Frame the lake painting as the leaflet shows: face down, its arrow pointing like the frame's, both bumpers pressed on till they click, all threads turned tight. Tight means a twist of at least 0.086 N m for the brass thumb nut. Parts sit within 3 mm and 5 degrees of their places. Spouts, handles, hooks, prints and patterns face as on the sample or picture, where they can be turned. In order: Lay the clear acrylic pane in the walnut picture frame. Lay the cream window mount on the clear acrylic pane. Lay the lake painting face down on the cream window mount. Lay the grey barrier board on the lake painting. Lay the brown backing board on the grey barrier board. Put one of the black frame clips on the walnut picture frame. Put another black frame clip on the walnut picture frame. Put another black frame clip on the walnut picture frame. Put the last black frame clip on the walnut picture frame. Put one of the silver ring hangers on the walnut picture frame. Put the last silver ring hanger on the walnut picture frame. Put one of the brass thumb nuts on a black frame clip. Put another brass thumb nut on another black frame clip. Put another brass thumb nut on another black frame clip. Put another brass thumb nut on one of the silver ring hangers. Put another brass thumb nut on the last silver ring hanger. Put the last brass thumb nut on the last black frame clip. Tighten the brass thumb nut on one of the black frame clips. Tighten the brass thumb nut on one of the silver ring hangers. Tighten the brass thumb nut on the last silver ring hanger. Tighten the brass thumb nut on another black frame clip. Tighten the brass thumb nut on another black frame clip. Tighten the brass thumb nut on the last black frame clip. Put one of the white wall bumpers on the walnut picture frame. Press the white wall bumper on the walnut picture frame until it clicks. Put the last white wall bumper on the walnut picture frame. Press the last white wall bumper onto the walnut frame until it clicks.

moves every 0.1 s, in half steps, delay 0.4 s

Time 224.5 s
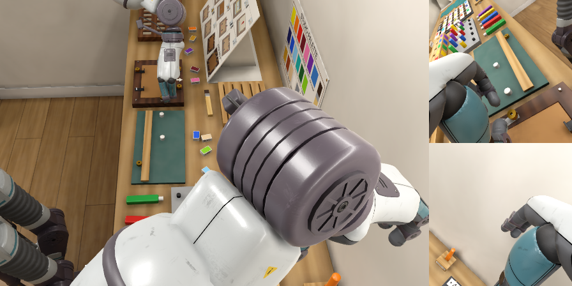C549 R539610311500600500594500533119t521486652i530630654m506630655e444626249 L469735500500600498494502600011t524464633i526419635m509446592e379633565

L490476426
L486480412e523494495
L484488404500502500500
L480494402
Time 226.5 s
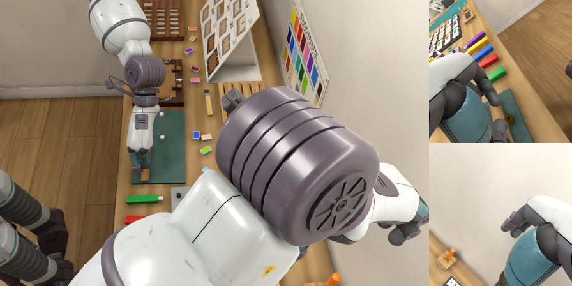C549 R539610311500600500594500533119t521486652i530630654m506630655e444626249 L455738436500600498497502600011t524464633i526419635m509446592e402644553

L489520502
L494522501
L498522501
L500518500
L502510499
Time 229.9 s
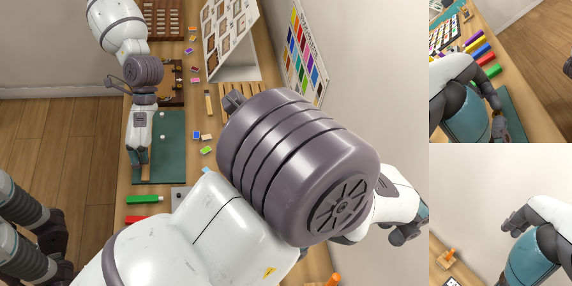C549 R539610310500600500594500533119t521486652i530630654m506630655e444626249 L454737441500600498497502600002t524459633i527428635m509445584e396642556

L490482591m500500501
L486484591t500497499i500503499
L484488592m500500499
L481494591500498500500t501496499i501504498m500500498
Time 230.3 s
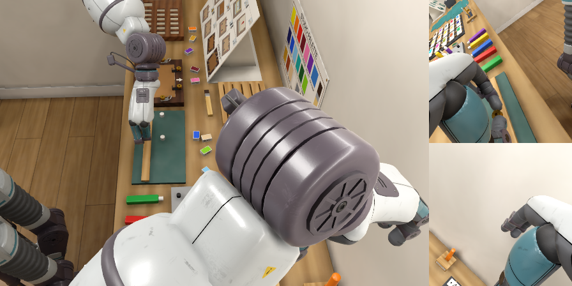C549 R539610311500600500594500533119t521486652i530630654m506630655e444627249 L454731459500600498496502600002t524459633i527428635m509445584e384634563

L481498591m500499497e445474513
L481506591t501497499e452476510
L486512588i500503499
L491520585503498501500i500502499m500500501
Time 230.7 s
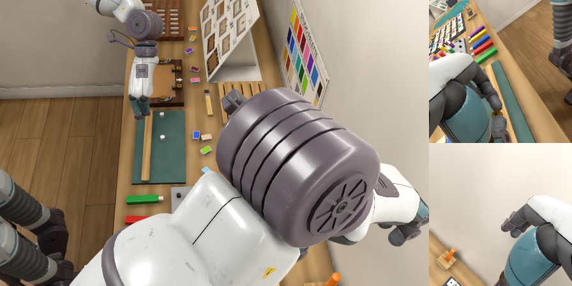C549 R539610311500600501594500533119t521486652i530630654m506630655e444627249 L451728479500600498496502600002t524459633i527428635m509445584e370629568

L496524578t500498499m500501502
L497526560
L500522542m500501502
L502516522
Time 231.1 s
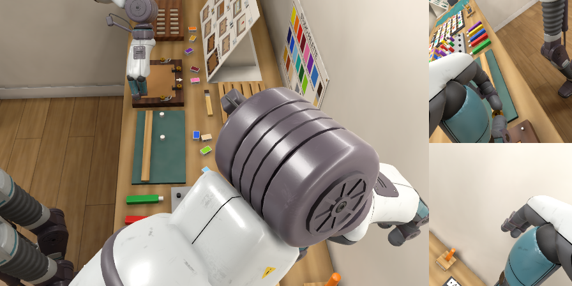C549 R539610311500600500594500533119t521486652i530630654m506630655e444627249 L448730499500600498495502600002t525459633i527428635m509445582e360625569

L502512508
L500506500500500500500
hold
hold
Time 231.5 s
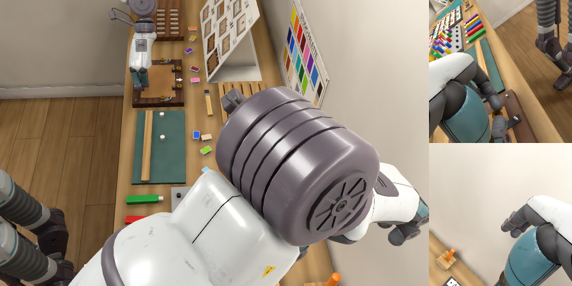C549 R539610311500600500594500533119t521486652i530630654m506630655e444626249 L448735511500600498494502600002t525459633i527428635m509446584e359626569

L493502500
L485504498
L481506495
L480506494
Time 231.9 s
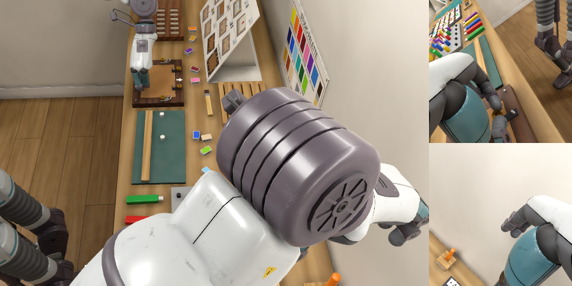C549 R539610311500600500594500533119t521486652i530630654m506630655e444626249 L448736511500600498494502600002t525459633i527428635m509446585e359626569

L486504497
L493504500
L497504499
L499506498
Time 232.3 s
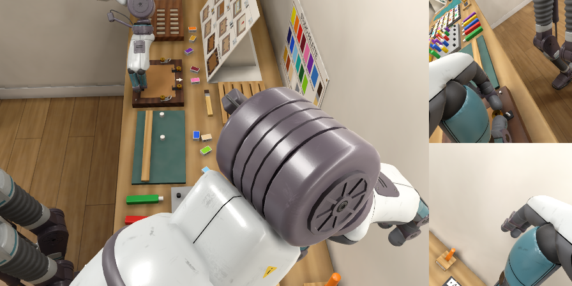C549 R539610311500600500594500533119t521486652i530630654m506630655e444626249 L445737511500600498494502600002t525459633i527428635m509446585e356626569

L500508500
L500508500
L500508500
L500508500t500498500
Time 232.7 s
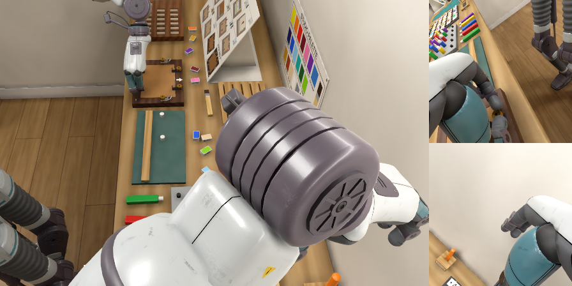C549 R539610311500600500594500533119t521486652i530630654m506630655e444626249 L443738511500600498494502600002t525459633i527428635m509446585e356626569

Lt500499500i500501500
Lt500501500i500499500
hold
Lt500501500i500499500
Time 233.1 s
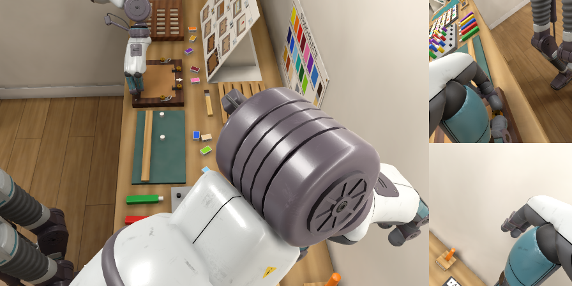C549 R539610311500600500594500533119t521486652i530630654m506630655e444626249 L443740510500600498494502600002t525459633i527428635m509446585e357627569

Lt500502500i500499500
Lt500504500i499497500
Lt500505500i499493500m500500502
Lt500503500m500500505
Lt500501500m500500506
Li500499500m500500505
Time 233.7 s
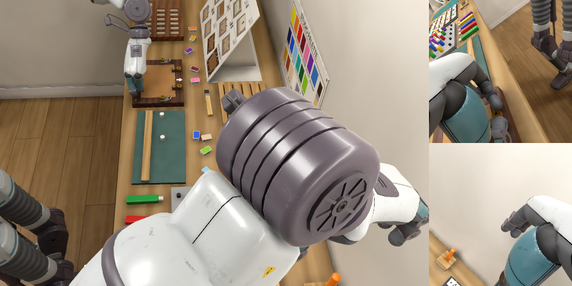C549 R539610311500600500594500533119t521486652i530630654m506630655e444626249 L443740510500600498494502600005t525462633i527426635m509446585e357627569

L500494500t500499500m500500504
L500486500
L507480500
L514478501
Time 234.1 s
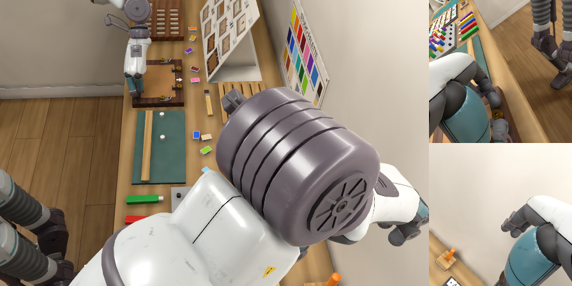C549 R539610311500600500594500533119t521486652i530630654m506630655e444626249 L443740510500600498494502600011t524464633i526419635m509446590e357627569

L517484501
L517490501
hold
hold
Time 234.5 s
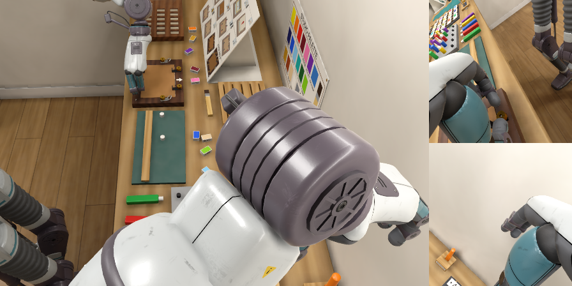C549 R539610311500600500594500533119t521486652i530630654m506630655e444626249 L444736511500600498494502600010t524464633i526420635m509446593e356626569

hold
L500500500
Rt522511503i501509497m500504500
Rt559547496i503525488m500520496
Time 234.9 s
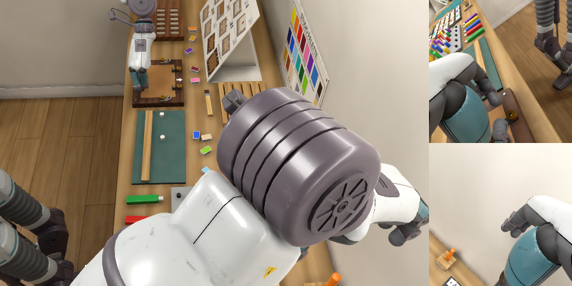C549 R539610311500600500594500533119t521486652i530630654m506630655e444626249 L447735511500600498494502600010t524464633i526420635m509446593e358626569

Rt574584475i505536478m500538488
Rt550609450i507540469m501549477
Rt499602442i505525477m501534480
Rt474566461i503512487m501517487
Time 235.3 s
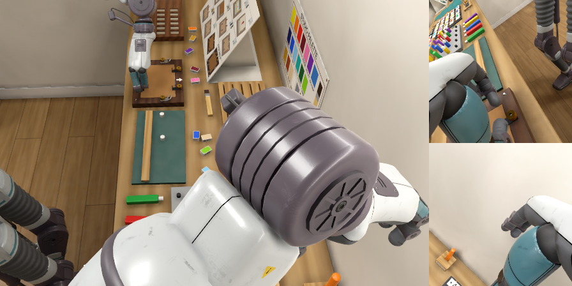C549 R539610311500600500594500533119t545498655i531638650m506636654e444626249 L447735511500600498494502600010t524464633i526420635m509446593e358626569

Rt480525487i500499500m500509491
Rt491503502i500492508m500495504
Rt494491513i502481517m500445526
Rt485483519i503476519m500382508
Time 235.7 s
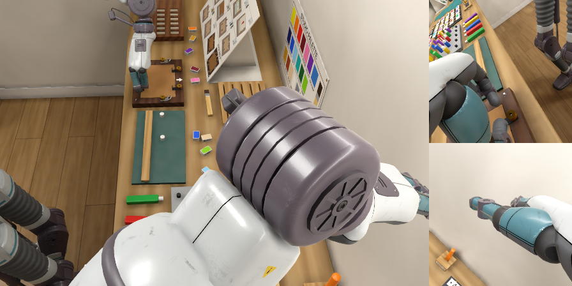C549 R539610311500600500594500533040t587619595i537676621m506683632e444626249 L447735511500600498494502600010t524464633i526420635m509446593e358626569

Rt474477519i503472519m501375451
Rt473480511i502481511m501420426
Rt480488504
Rt491497498i500493503m500499480
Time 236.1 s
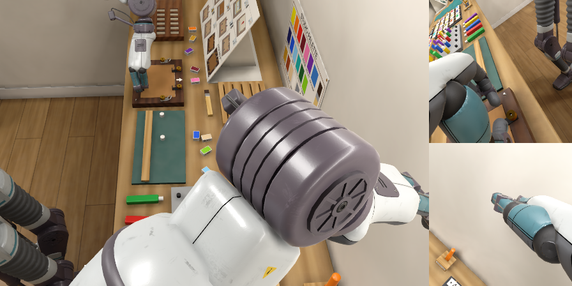C549 R539610311500600500594500533007t572617606i539659636m506630656e444626249 L447735511500600498494502600010t524464633i526420635m509446593e358626569

Rt498497501m500500494
R499500503
R497504511500498500500t500497502
R494508525500494500500
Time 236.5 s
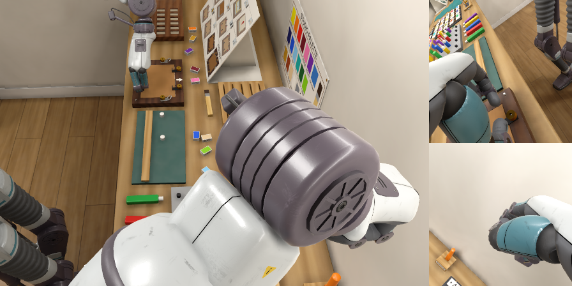C549 R539610311500600500594500533000t544598616i541640648m507550582e444626249 L447735511500600498494502600010t524464633i526420635m509446593e358626569

R489516547502486499500
R484524566502482499500
R482530581503478501500
R478534591503476501500
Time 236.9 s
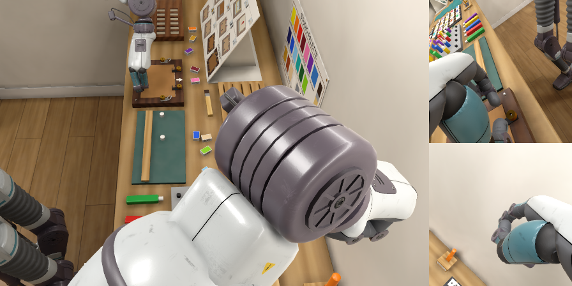C549 R538611313500600500594500535000t544596617i540636649m507550580e444626249 L447735511500600498494502600010t524464633i526420635m509446593e358626569

R477536596503474501500
R479538595504474500500e527528525
R478540594504474500500e532542532
R479544592504474500500
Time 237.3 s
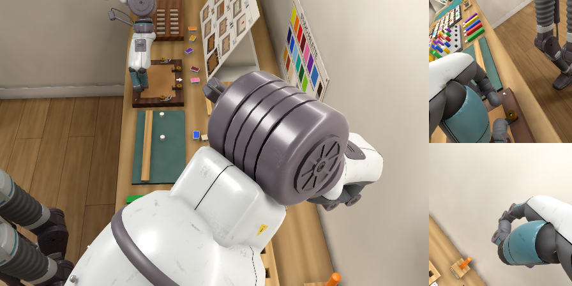C549 R535617330500600501587500550000t544596617i541636649m507550580e446627250 L447735511500600498494502600010t524464633i526420635m509446593e358626569

R479544592504474500500
R479542592504474500500
R479544592503474501500
R478546591503474501500
